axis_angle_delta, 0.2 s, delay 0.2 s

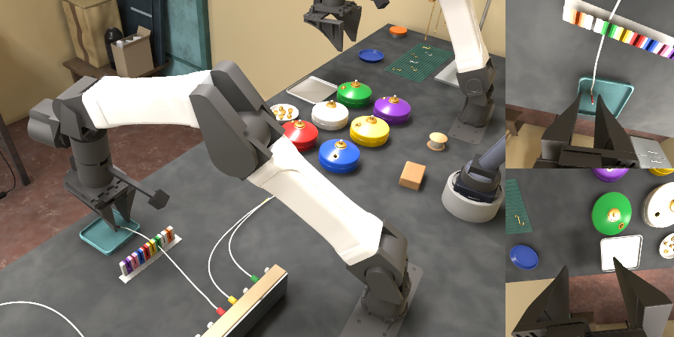R 399 -291 119, -9 5 -100, 4 100 4, 75. L 520 408 18, 14 -1 -99, 5 100 0, 27. Camera 14 746 625, 41 -64 -65, -84 -54 0

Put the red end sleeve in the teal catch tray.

right position: 0.0 0.0 0.0
left position: -1.0 -0.1 5.8; rotation: 0.25 -0.97 -0.08 3.9; gripper: 4.4
